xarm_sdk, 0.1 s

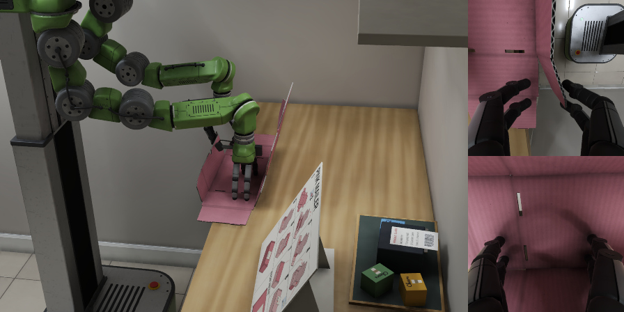R 552 -77 875, 0 0 -100, 2 100 0, 126, tips 18 -74 147, 18 74 147, -18 74 146, -18 -74 147. L 434 180 889, 0 0 -100, -100 3 0, 49, tips 18 33 147, 18 -33 147, -18 -33 146, -18 33 146. Base. Camera 863 -1796 1931, -17 86 -48, 98 18 -3
right.set_servo_cartesian([552.2, -77.0, 874.5, -179.9, 0.3, 178.6])
right.set_gripper_position(850)
right.move_thumb(18.4, -73.9, 146.7)
right.move_index(18.4, 74.3, 146.5)
right.move_middle(-18.4, 74.2, 146.4)
right.move_ring(-18.4, -74.0, 146.7)
left.set_servo_cartesian([433.9, 179.9, 888.6, 179.9, 0.0, -91.8])
left.set_gripper_position(332)
left.move_thumb(18.4, 32.7, 146.6)
left.move_index(18.4, -32.6, 146.6)
left.move_middle(-18.4, -32.5, 146.4)
left.move_ring(-18.4, 32.9, 146.4)
base.move(0.0, 0.0, 0.0)

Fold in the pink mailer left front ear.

right.set_servo_cartesian([549.0, -78.2, 859.4, -180.2, 0.0, 178.5])
right.move_thumb(18.1, -74.3, 146.7)
right.move_index(18.4, 74.6, 146.9)
right.move_middle(-18.4, 75.4, 146.7)
right.move_ring(-18.4, -75.0, 145.7)
left.set_servo_cartesian([437.7, 180.5, 888.3, 179.8, 0.0, -91.8])
left.set_gripper_position(330)
left.move_thumb(18.4, 33.1, 146.5)
left.move_index(18.4, -32.6, 146.5)
left.move_middle(-18.4, -32.7, 146.4)
left.move_ring(-18.4, 32.9, 146.3)
base.move(-0.2, 0.0, 0.0)
